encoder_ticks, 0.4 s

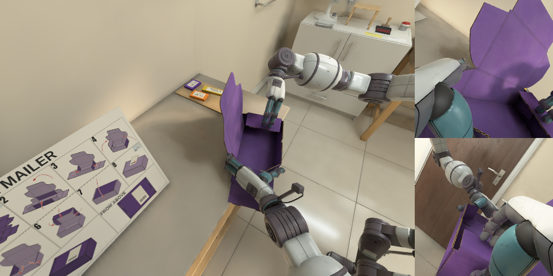R joints 75 31 -41 85 107 -82 -68, 712 -49 877, -10 39 -91, -22 89 40, 56, tips 22 20 153, 30 96 155, 6 96 155. L joints 33 48 -25 116 55 -21 68, 671 138 838, 20 -92 -34, -97 -22 2, 119, tips 21 32 141, 30 -156 133, 6 -146 144. Torso joints 416. Base. Camera 581 588 1416, 38 -56 -74, -82 -58 2
2900,2404,1581,3015,3268,1115,1270,56,22,20,153,30,96,155,6,96,155,2427,2592,1767,3363,2672,1810,2826,119,21,32,141,30,-156,133,6,-146,144,416,0,0,2048

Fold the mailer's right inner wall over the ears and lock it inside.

2895,2401,1580,3009,3265,1117,1262,53,21,22,153,30,97,155,6,96,155,2429,2593,1765,3362,2674,1810,2824,119,22,33,140,30,-158,132,6,-147,144,416,0,0,2048
